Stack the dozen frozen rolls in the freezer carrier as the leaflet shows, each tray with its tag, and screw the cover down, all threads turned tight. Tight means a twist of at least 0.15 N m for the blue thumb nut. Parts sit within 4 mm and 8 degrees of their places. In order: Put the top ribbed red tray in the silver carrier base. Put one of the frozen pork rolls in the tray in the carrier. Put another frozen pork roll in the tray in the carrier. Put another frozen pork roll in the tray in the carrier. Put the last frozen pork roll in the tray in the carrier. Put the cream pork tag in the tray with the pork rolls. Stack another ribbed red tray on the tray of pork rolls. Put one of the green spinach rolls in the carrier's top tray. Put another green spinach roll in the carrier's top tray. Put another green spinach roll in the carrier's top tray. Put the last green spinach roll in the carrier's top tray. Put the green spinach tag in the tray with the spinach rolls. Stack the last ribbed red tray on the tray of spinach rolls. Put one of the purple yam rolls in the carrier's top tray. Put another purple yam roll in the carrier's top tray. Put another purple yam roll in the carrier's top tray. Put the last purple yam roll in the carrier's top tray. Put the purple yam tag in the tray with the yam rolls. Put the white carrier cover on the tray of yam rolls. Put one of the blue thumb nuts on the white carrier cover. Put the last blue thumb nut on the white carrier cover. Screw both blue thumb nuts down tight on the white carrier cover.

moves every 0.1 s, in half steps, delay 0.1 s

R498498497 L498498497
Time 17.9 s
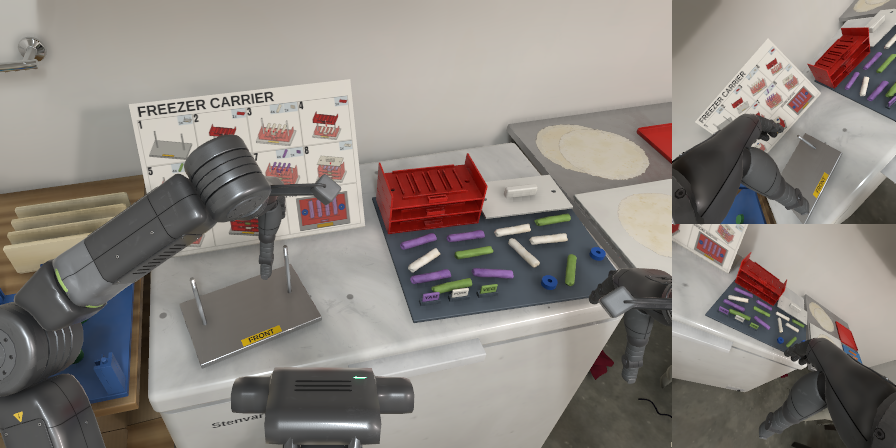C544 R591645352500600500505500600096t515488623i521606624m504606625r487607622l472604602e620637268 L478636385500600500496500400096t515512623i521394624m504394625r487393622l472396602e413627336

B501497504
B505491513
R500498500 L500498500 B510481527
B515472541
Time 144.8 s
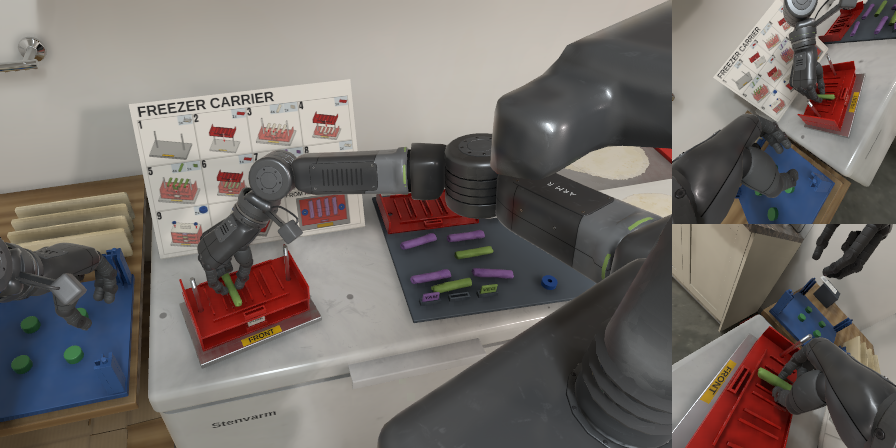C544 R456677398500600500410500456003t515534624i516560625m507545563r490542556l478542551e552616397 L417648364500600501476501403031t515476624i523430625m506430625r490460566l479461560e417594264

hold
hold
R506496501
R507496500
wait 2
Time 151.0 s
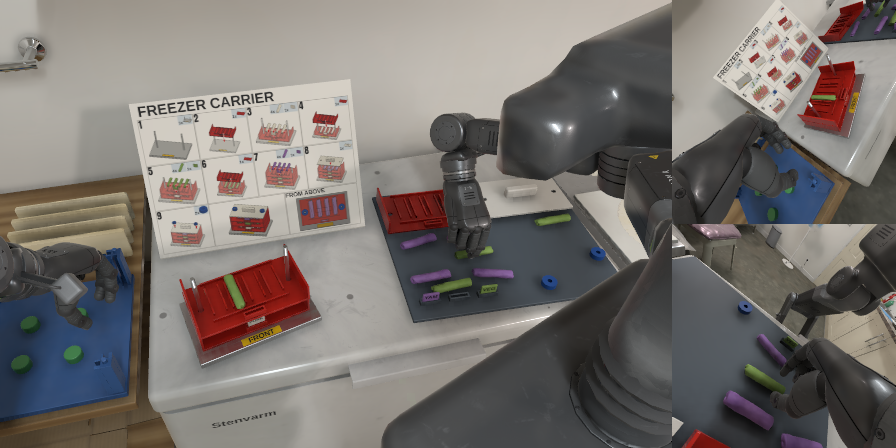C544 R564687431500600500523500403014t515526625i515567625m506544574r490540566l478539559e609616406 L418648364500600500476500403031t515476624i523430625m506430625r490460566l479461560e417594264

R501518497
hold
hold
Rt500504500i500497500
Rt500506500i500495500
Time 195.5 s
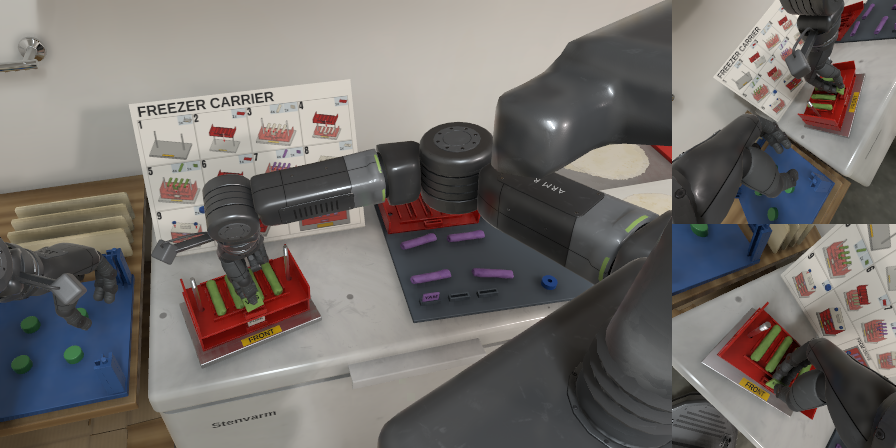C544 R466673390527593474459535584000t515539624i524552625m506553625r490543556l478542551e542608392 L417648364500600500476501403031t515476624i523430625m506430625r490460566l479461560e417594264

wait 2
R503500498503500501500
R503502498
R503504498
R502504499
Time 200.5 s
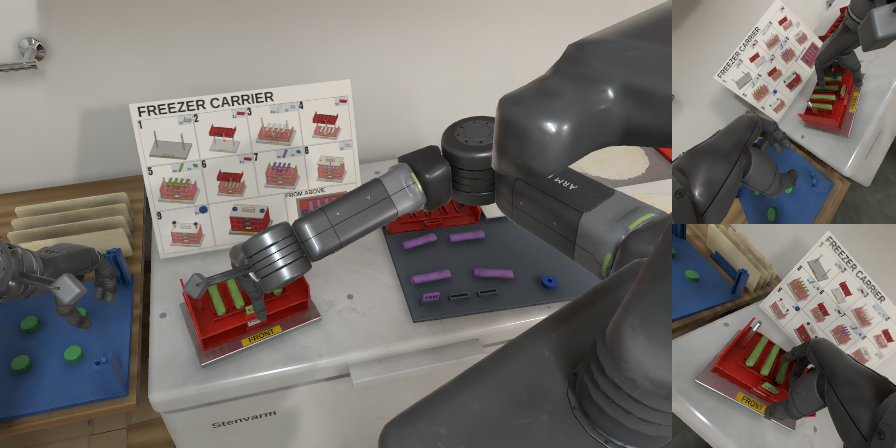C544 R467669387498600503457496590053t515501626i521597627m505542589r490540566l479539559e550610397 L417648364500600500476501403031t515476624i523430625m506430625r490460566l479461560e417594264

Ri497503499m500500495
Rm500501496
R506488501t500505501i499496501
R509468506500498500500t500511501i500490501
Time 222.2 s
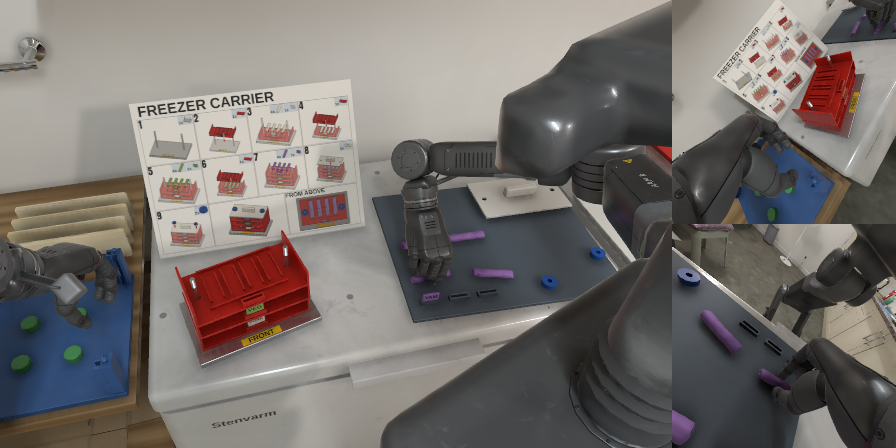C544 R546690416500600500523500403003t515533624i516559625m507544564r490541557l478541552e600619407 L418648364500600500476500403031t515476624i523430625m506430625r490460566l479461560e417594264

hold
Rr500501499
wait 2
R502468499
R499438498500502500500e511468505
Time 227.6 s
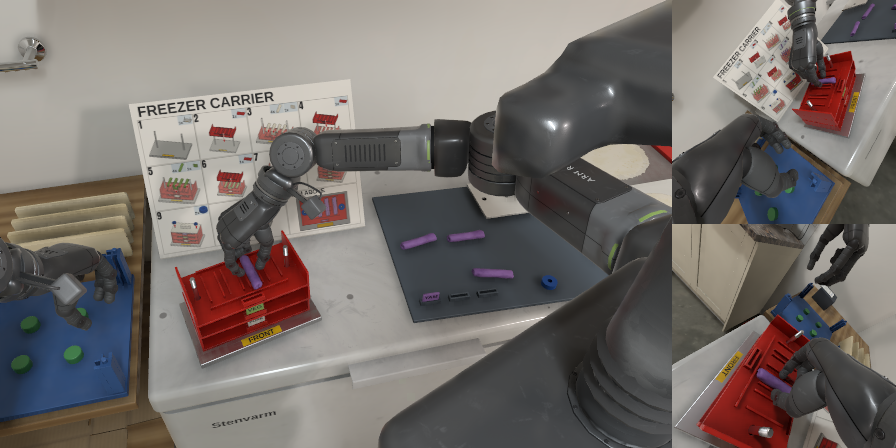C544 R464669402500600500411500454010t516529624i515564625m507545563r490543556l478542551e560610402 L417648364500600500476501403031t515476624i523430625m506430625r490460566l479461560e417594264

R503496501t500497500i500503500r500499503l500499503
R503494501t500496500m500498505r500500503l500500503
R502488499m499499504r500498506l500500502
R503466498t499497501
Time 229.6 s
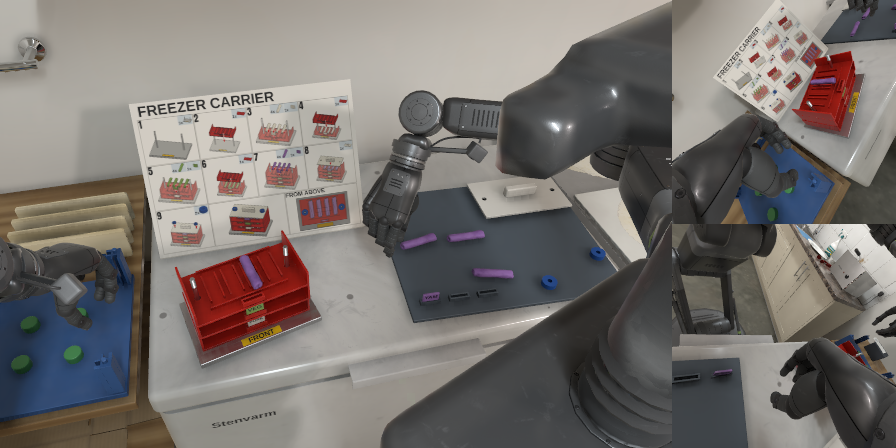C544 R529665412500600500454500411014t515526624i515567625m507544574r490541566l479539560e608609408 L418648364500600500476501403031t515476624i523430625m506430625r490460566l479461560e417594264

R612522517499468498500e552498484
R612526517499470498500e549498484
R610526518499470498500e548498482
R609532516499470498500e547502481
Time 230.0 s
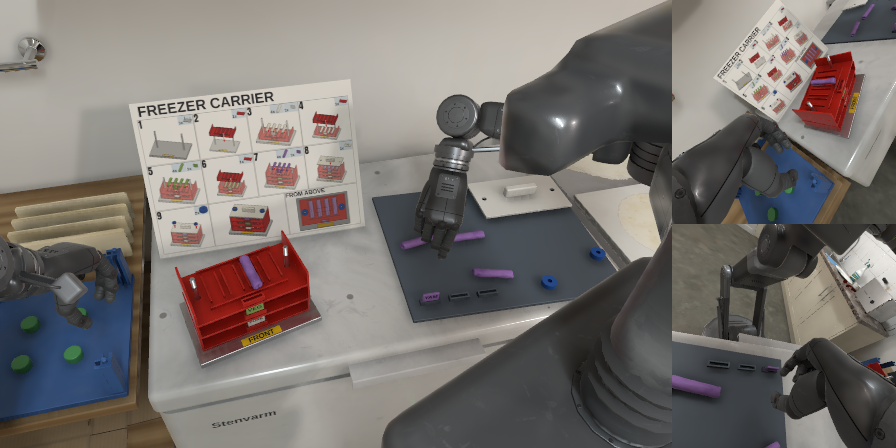C544 R551670416499600500474500403014t515526624i515567625m507544574r490541566l479539560e620609404 L418647364500600501476501403031t515476624i523430625m506430625r490460566l479461560e417593264

R603536513502472499500e541502482
R569546509502482499500
R534552504
R507538500499498498500
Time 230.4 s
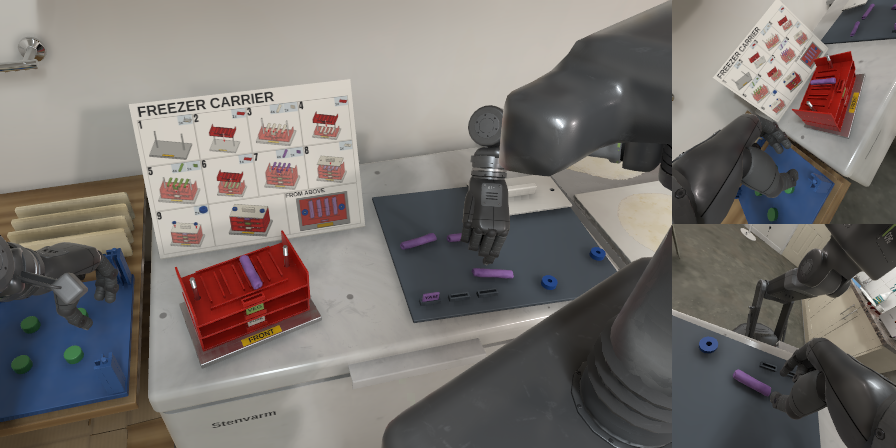C544 R570678419499600500492500400014t515526624i515567625m507544574r490541566l479539560e628610401 L418648364500600500476500403031t515476624i523430625m506430625r490460566l479461560e417594264

hold
hold
hold
hold
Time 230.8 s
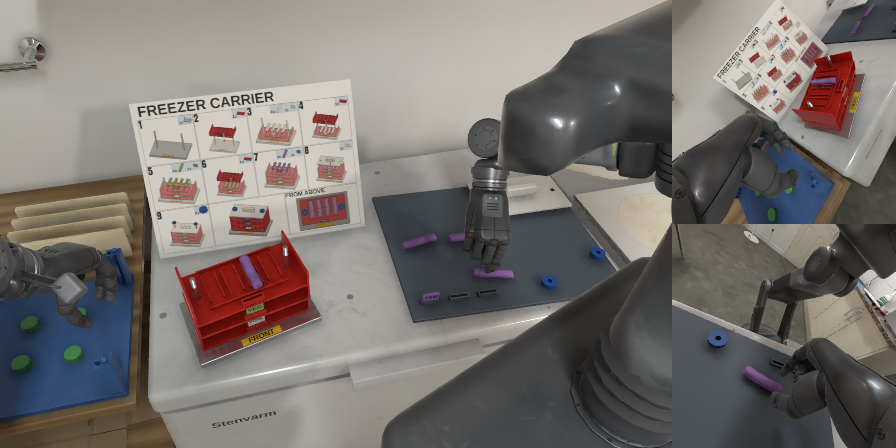C544 R571683419500600500493500400014t515526624i515567625m507544574r490541566l479539560e627612401 L418648364500600500476500403031t515476624i523430625m506430625r490460566l479461560e417594264

hold
hold
R499498498
R498498497
hold
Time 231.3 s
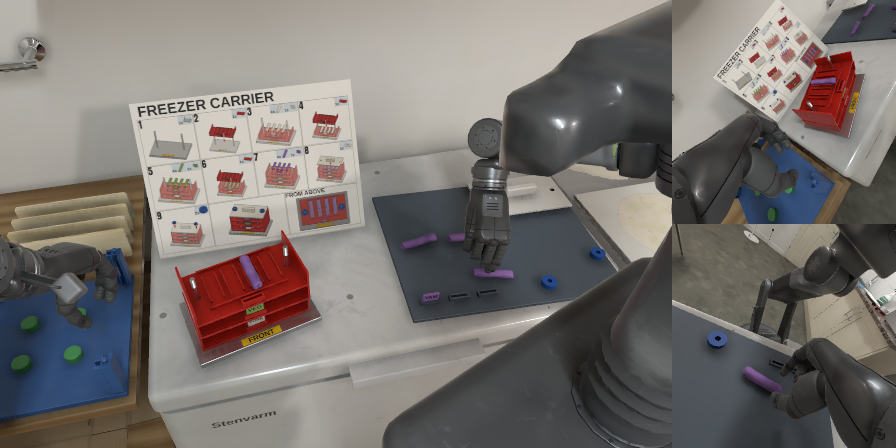C544 R571683419500600500493500400014t515526624i515567625m507544574r490541566l479539560e627612401 L418648364500600500476500403031t515476624i523430625m506430625r490460566l479461560e417594264

hold
hold
R503514498500498500500
R505530497500496500500
R505536497
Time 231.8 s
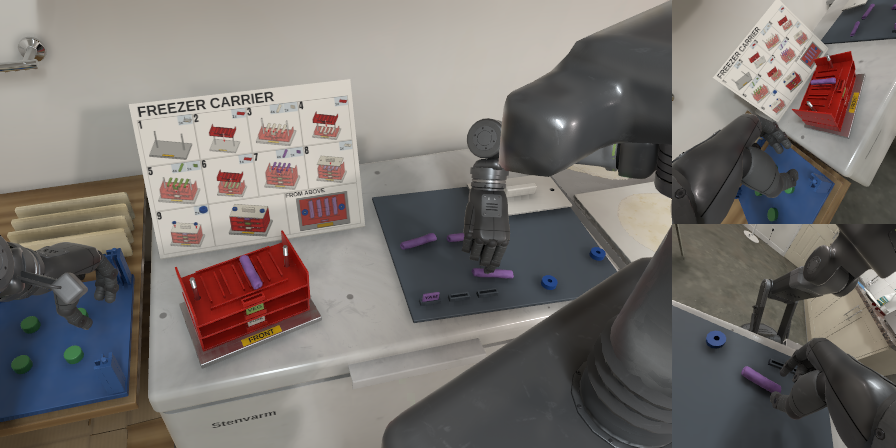C544 R571683419500600500493500400014t515526624i515567625m507544574r490541566l479539560e627612401 L418648364500600500476500403031t515476624i523430625m506430625r490460566l479461560e417594264

R503530498
R502518499
hold
hold
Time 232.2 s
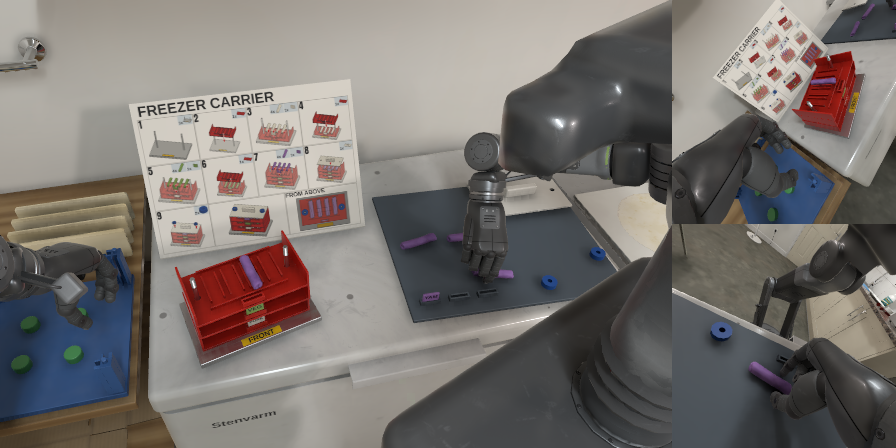C544 R571690419500600500494500400014t515526624i515567625m507544574r490541566l479539560e625615401 L418648364500600500476500403031t515476624i523430625m506430625r490460566l479461560e417594264

Rt500503500i500497500
Rt500505500i500495500
Rt500505500
Rt500505500i500495500
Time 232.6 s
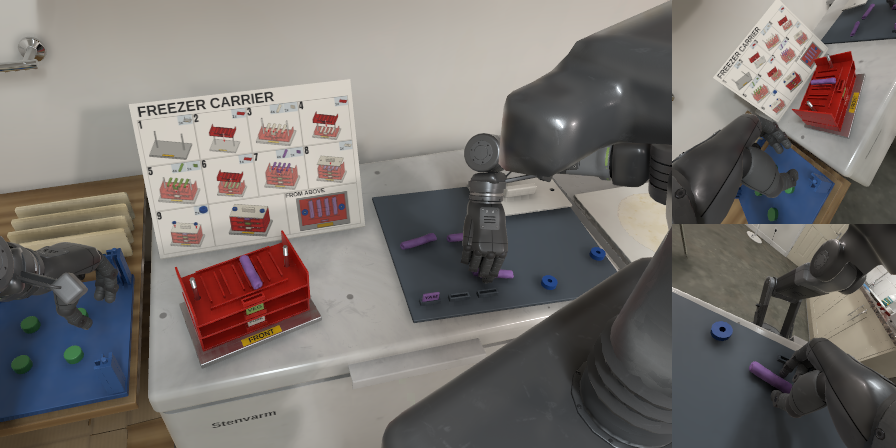C544 R571690419500600500494500400010t515529624i515564625m507544574r490541566l479539560e625615401 L418648364500600500476500403031t515476624i523430625m506430625r490460566l479461560e417594264

Rt500505500i500495500
Rt500504499i500496499l500500499
Rt501508497i502492497m500500497r500500497l500500497
Rt501508497i502491497l501500497
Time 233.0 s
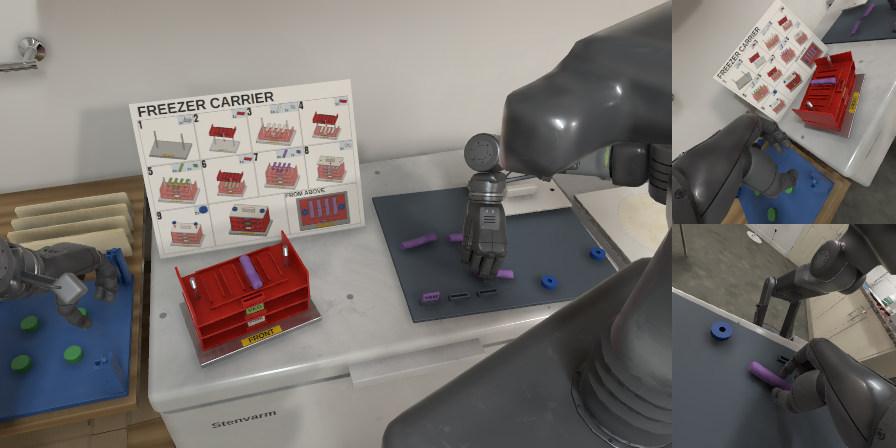C544 R571690419500600500494500400006t515532625i515562626m507544574r490541566l479539559e625615401 L418648364500600500476500403031t515476624i523430625m506430625r490460566l479461560e417594264

Rt501510497i502490497m500500497
Ri501491498m500500497r500500497l501501498
Rm500500497l501500498
Rm500500497r500500497l500500498
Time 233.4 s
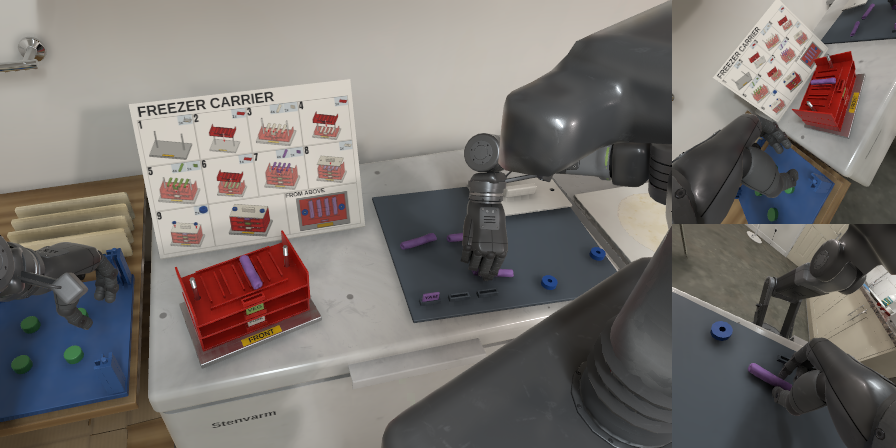C544 R571690419500600500494500400003t515534624i516560625m507544570r490540562l479540556e625615401 L418648364500600500476500403031t515476624i523430625m506430625r490460566l479461560e417594264

Rm500500497r500500497l500500498
hold
Rm500500497r499501497l500501498
hold
R499480498m500500497l500501498
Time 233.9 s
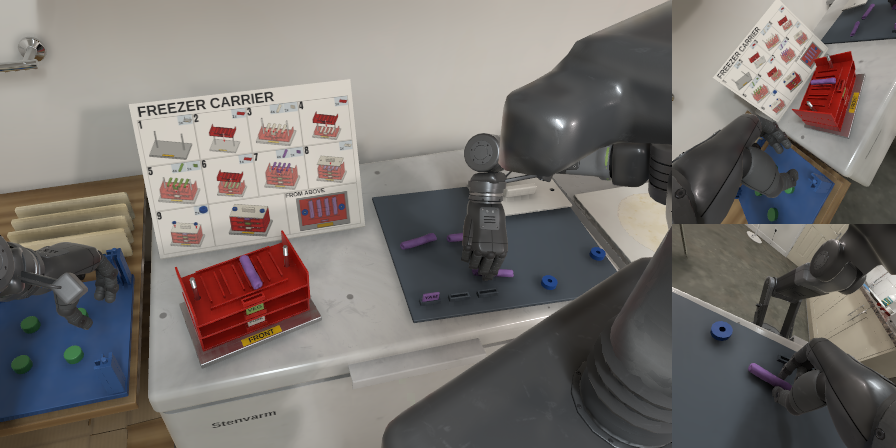C544 R571690419500600500494500400003t515534624i516559625m507544566r490541559l479540553e625615401 L418648364500600500476500403031t515476624i523430625m506430625r490460566l479461560e417594264

R499450498
R486424497501504502500m500501498r500501499l500501499e510472501
R463414491500510500500e499468506
R431420486500516500500
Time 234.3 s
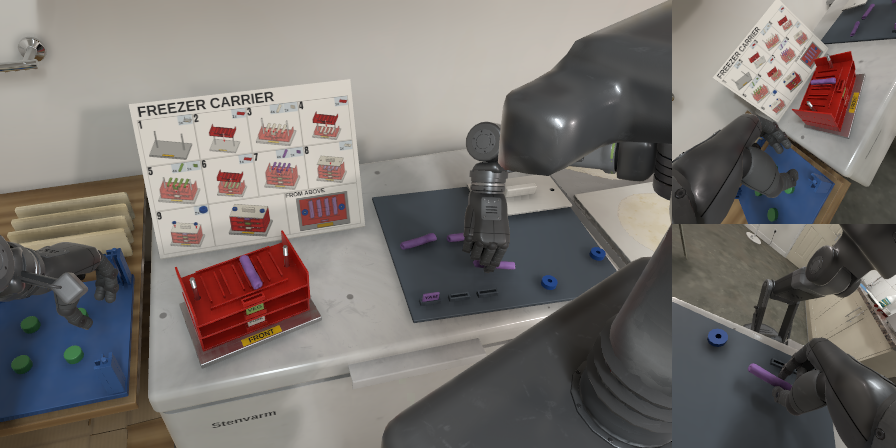C544 R571682418500600500494500400003t515534624i516559625m507544563r490541557l478541552e627612401 L418648364500600500476500403031t515476624i523430625m506430625r490460566l479461560e417594264

R406440481500522500500r500501499
R390458480500526500500
R385468478500528500500e436500523
R380472479500530500500e431498522
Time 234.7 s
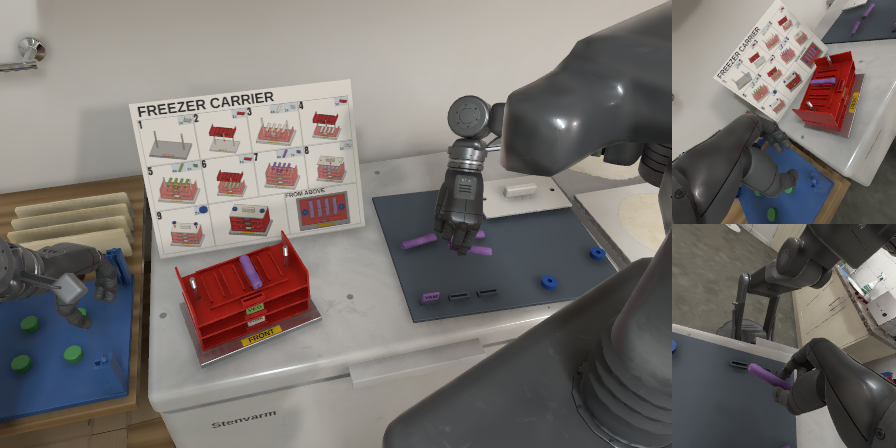C544 R554670416500600500480500402004t515534624i516559625m507545563r490542556l478542551e620609404 L418648364500600500476500403031t515476624i523430625m506430625r490460566l479461560e417594264

R382474478500530500500e433492518
R383474477501530502500
R383474480501528502500
R383476480501528502500
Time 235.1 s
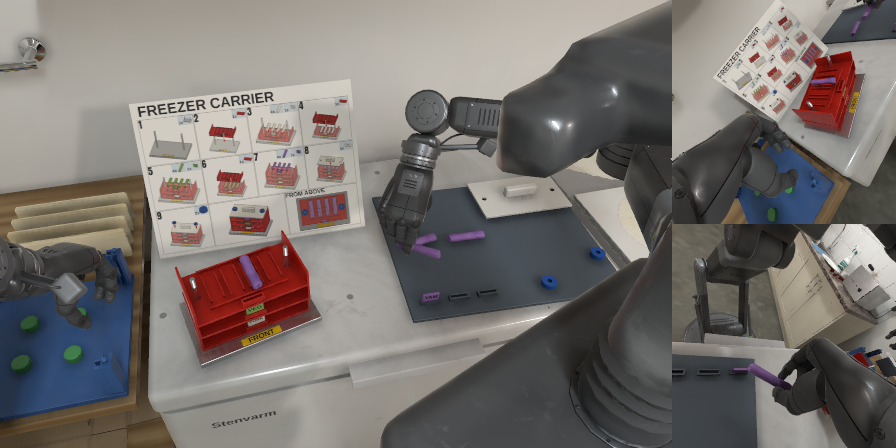C544 R530665412501600500461500408004t515534624i516559625m507545563r490543556l478542551e606608408 L418648364500600500476500403031t515476624i523430625m506430625r490460566l479461560e417594264

R383476480501528502500
R383474480501530502500e422490502
R385474478501530502500e420484498
R386476480501530502500e415484495
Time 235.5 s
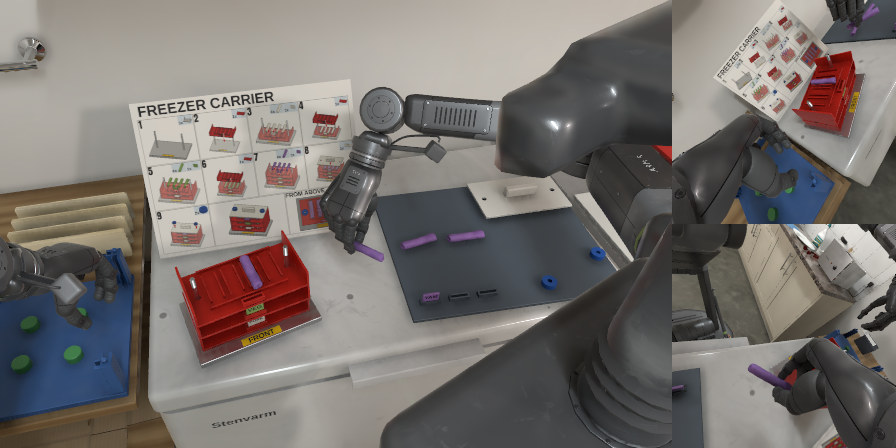C544 R506660408501600500443500418004t515534624i516559625m507545563r490543556l478542551e590608409 L417648364500600500476500403031t515476624i523430625m506430625r490460566l479461560e417594264

R385476478501528502500e413484488
R384476481501528502500e408488482
R384474481501528502500e407484476
R384478481501530502500e402484469
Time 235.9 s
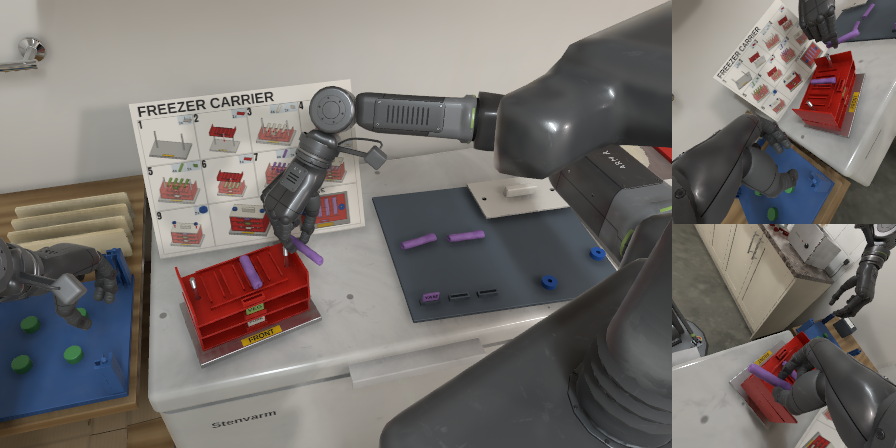C544 R482655404501600500428500430004t515534624i516559625m507545563r490543556l478542551e572605407 L417648364500600500476500403031t515476624i523430625m506430625r490460566l479461560e417594264

R383482480501530502500t502508498r500501500e401484460
R386492480501528502500e397492451
R388508481501528502500e398502441
R413536486501522502500
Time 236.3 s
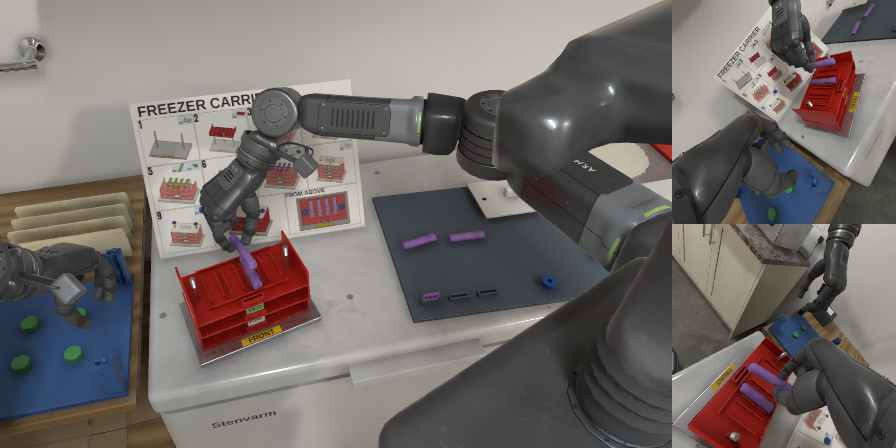C544 R459652400501600499416500446003t516534624i516559625m507545563r490543556l478542551e553602400 L417648364500600500476501403031t515476624i523430625m506430625r490460566l479461560e417594264

R457566493503512501500
R491576501
R505564504
R506538501
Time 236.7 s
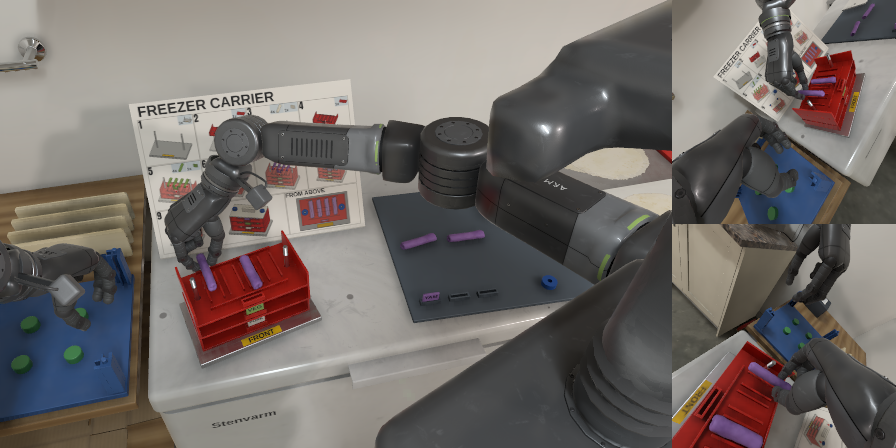C544 R447663398501600500411501454003t516534624i516560625m507545563r490543556l478542551e541607392 L417648364500600501476501403031t515476624i523430625m506430625r490460566l479461560e417594264

R504516499501500502500
hold
hold
hold
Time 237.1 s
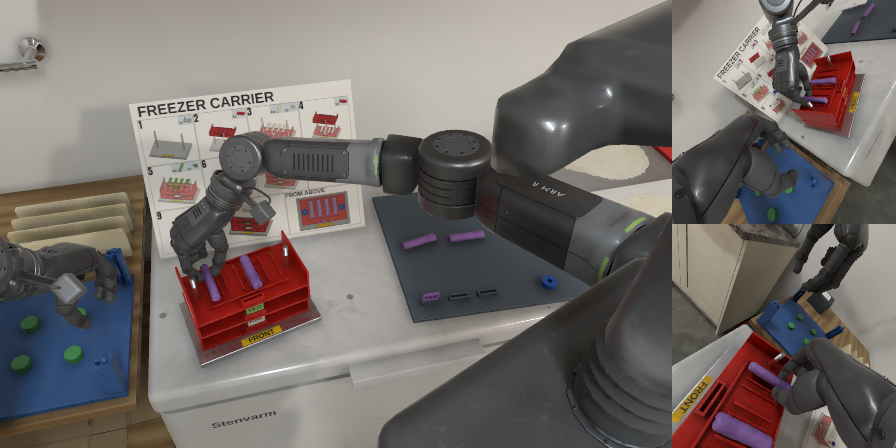C544 R447668398500600500411500455003t516534624i516560625m507545563r490543556l478542551e541611391 L417648364500600500476501403031t515476624i523430625m506430625r490460566l479461560e417594264

R504496499
hold
R504498499
R507504500
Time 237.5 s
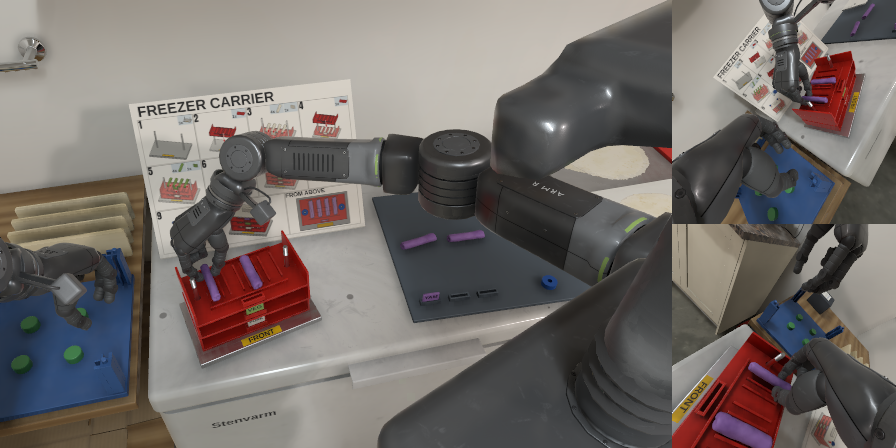C544 R447668398500600500411500454003t516534624i516560625m507545563r490543556l478542551e541611391 L417648364500600500476501403031t515476624i523430625m506430625r490460566l479461560e417594264

R508504502t500504499i500496499
Rt500499500i500499500
Ri500501500
Rt500498500i500502500
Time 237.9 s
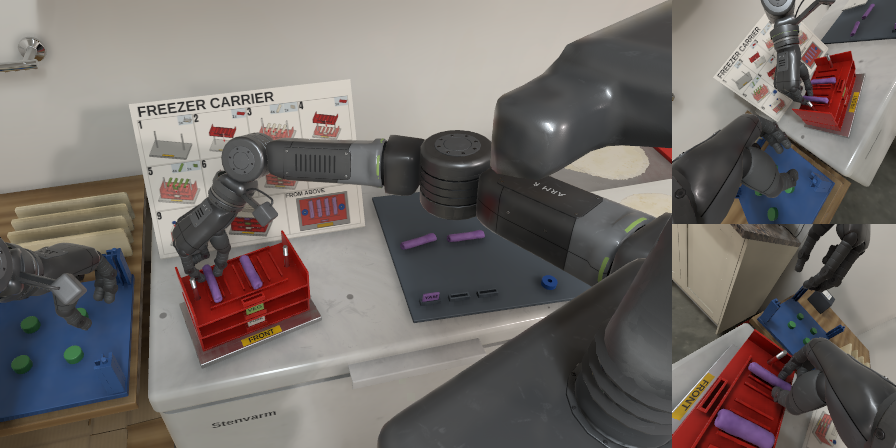C544 R448669398500600500411500454005t516533624i516560626m507545563r490543556l478542551e542611392 L417648364500600500476501403031t515476624i523430625m506430625r490460566l479461560e417594264

Rt500498500i500502500
Rt500498500i500503500
Rt500497500i500503500
Rt500498500m500500502r500499501l500499501
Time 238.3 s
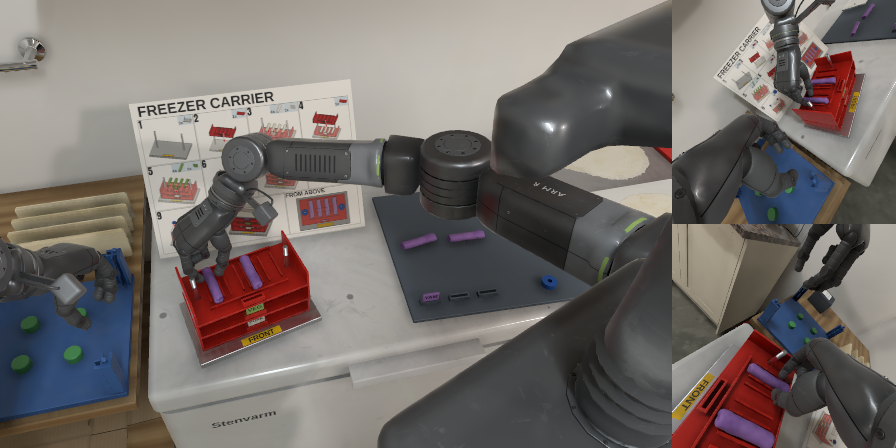C544 R448669398500600500411500454009t516530624i516563626m507545563r490543556l478542551e542611392 L417648364500600500476501403031t515476624i523430625m506430625r490460566l479461560e417594264

hold
hold
Rt500498500i500502500m500499505r500499502l500500502
R503494498m500500504r500498506l501498503
R503476498i499502500m499499507l501499505
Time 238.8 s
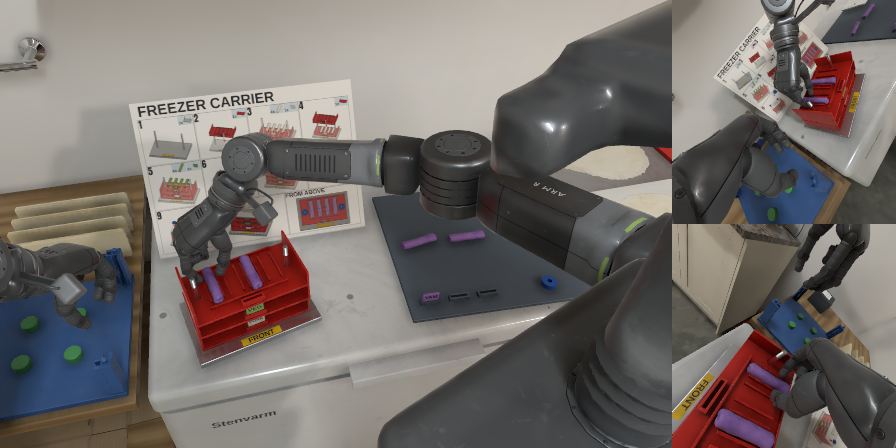C544 R448669398500600500411500454012t516528624i516566626m507544567r490542558l478541553e542611392 L417648364500600500476501403031t515476624i523430625m506430625r490460566l479461560e417594264

R504446499r500500504
R516426506500506500500m500499504r500501503l500500503e521454520
R539426515500518500500m500500502r500500502e551446540
R564444527500530500500m500500502r500500502l500500502e582448554
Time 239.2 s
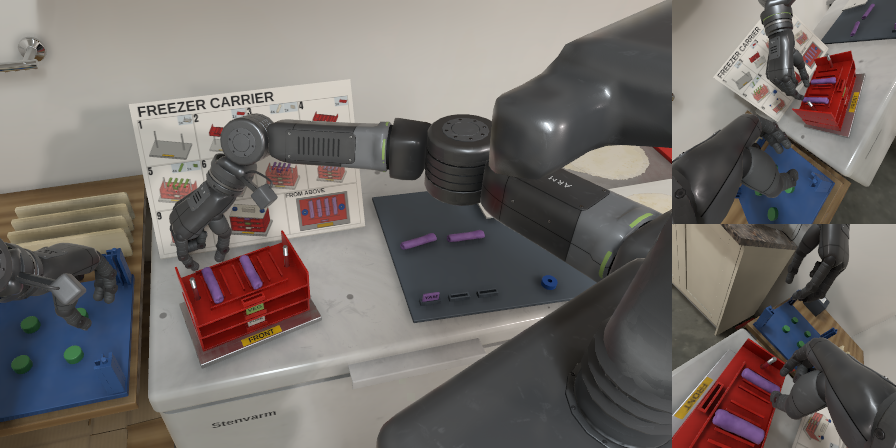C544 R449659399500600500410500457014t515527624i515568626m506543572r490541564l478539558e544606394 L417648364500600501476501403031t515476624i523430625m506430625r490460566l479461560e417594264

R583472534500538500500
R589494537498540501500r500500501
R588506535498542501500
R587510536500542500500e590470527
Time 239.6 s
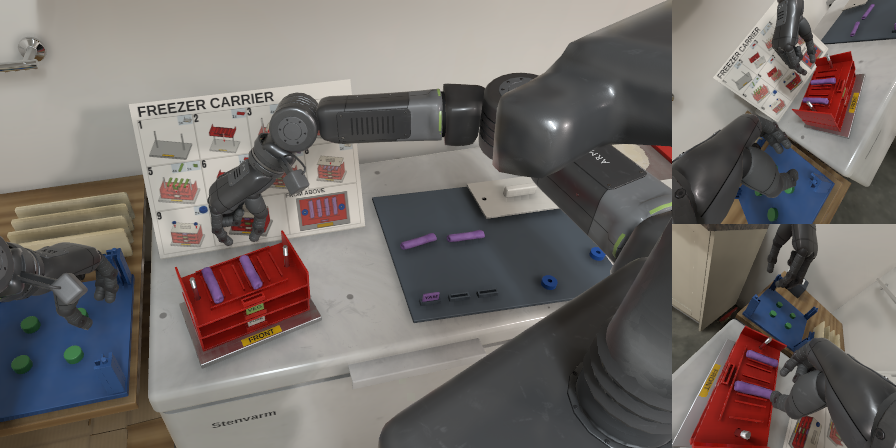C544 R464654406500600500402500481014t515527624i515568626m506543574r490541565l478540559e562598404 L418648364500600500476501403031t515476624i523430625m506430625r490460566l479461560e417594264

R585510534500542500500e585466520
R588510535500542500500e581470513
R589510537498542501500e580474509
R589512537497542499500e573478504
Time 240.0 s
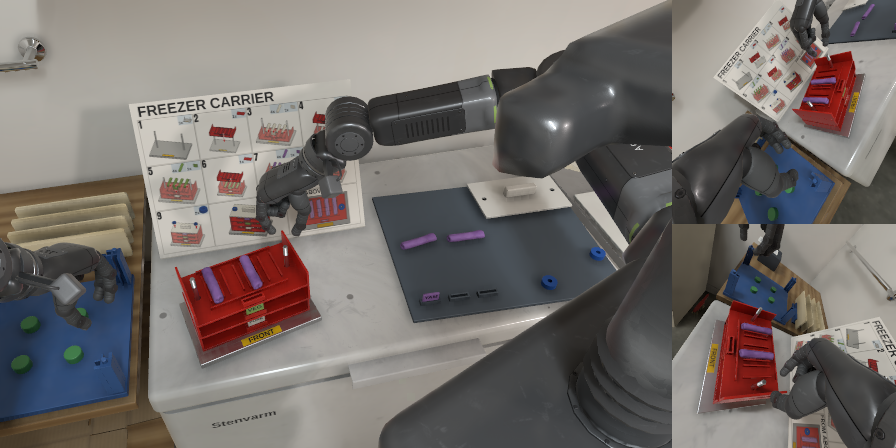C544 R481657413499600501400499510014t515527624i515568626m506543574r490541566l478540559e580592409 L417648364500600501476501403031t515476624i523430625m506430625r490460566l479461560e417594264

R588512538499542498500
R588514538499542498500
R587510536500540500500
R587510536500542500500
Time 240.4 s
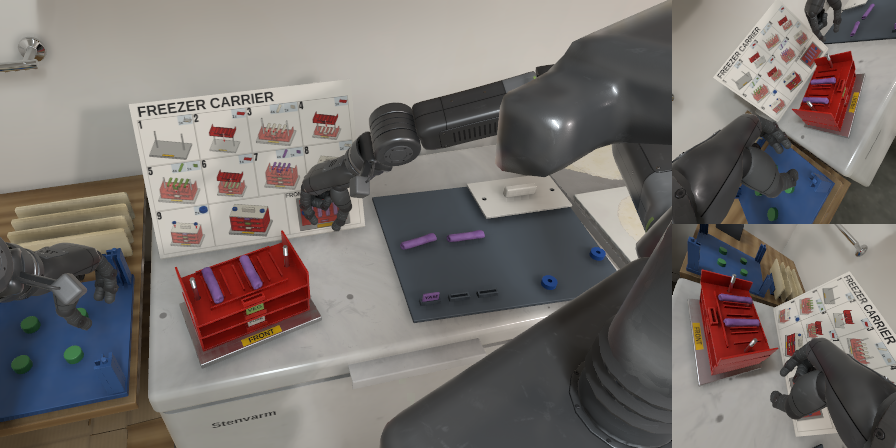C544 R498659420500600500407500538014t515527624i515568626m506543574r490541566l478540559e595589409 L417648364500600500476501403031t515476624i523430625m506430625r490460566l479461560e417594264

R587512536500542500500
R588514538499542498500e563504489
R588512538499542498500
R587510536500542500500
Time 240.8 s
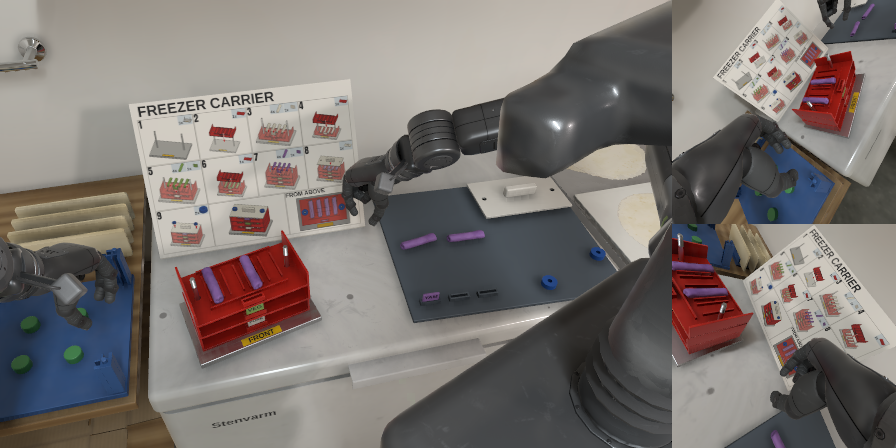C544 R515662428500600500422500562014t515527624i515568626m506543574r490541566l478540559e609590407 L418648364500600500476501403031t515476624i523430625m506430625r490460566l479461560e417594264

R588512535500542500500
R587516536502540499500
R588520538502542499500e547512483
R581534535500540500500e539516486
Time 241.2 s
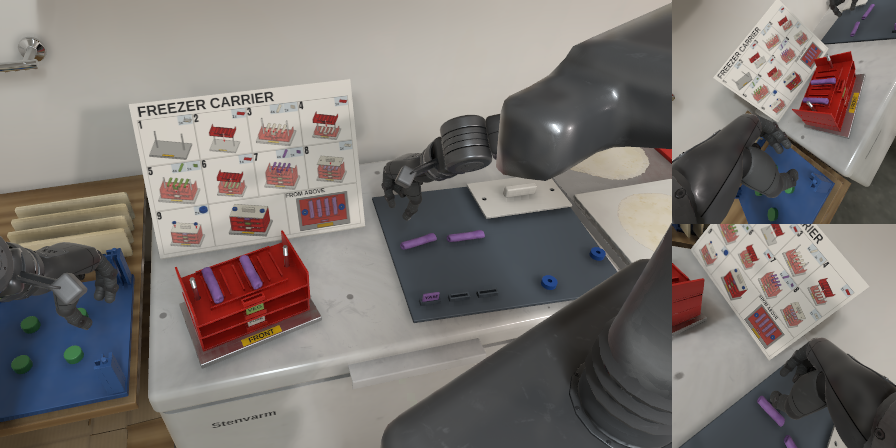C544 R532665435499600500443499582014t515527624i515568626m506543574r490541566l478540559e621593404 L418648364500600501476501403031t515476624i523430625m506430625r490460566l479461560e417594264

R572554529500534500500e528520488
R552572520499524498500
R527576508
R507558503
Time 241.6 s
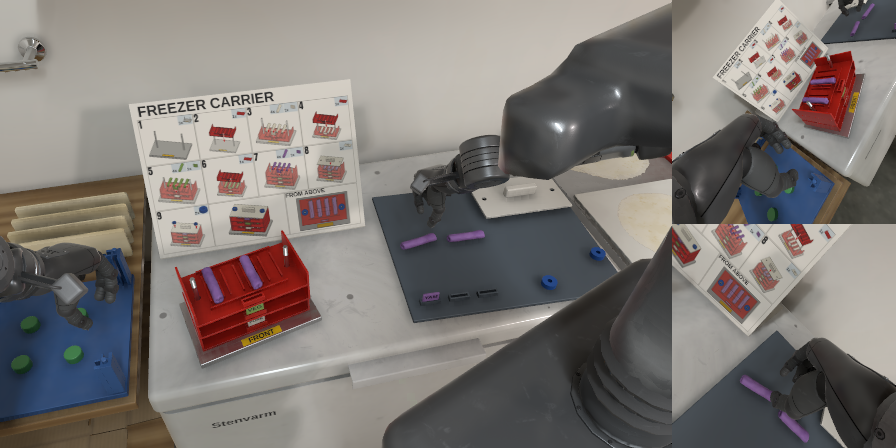C544 R545677441500600500461500592014t515527624i515568626m506543574r490541566l478540559e627597402 L418648364500600500476500403031t515476624i523430625m506430625r490460566l479461560e417594264

R499528498
hold
hold
hold
